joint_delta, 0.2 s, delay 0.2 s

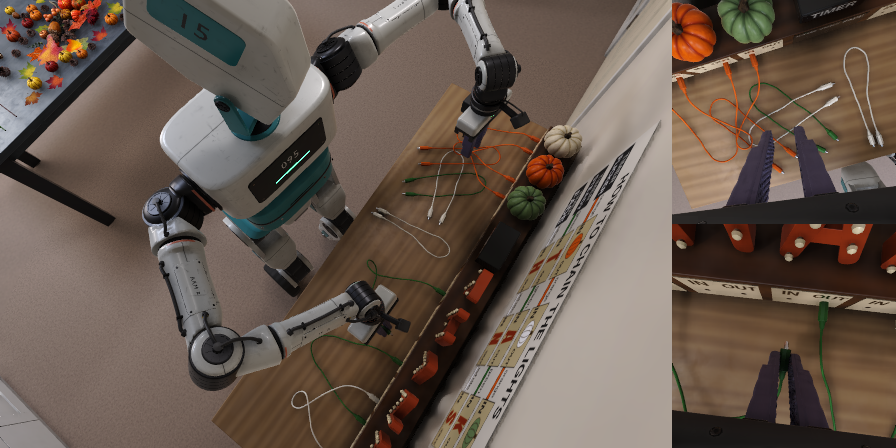R joints 102 23 -122 101 80 -57 75, 497 -93 63, 25 2 -97, 11 -99 0, 12. L joints 122 81 -108 120 99 -96 39, 369 370 232, 6 0 -100, 0 -100 0, 26. Torso joints 382. Base. Camera 525 -169 1123, -28 18 -94, 72 69 -9

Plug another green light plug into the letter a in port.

R459481498435489527451489 B500500500
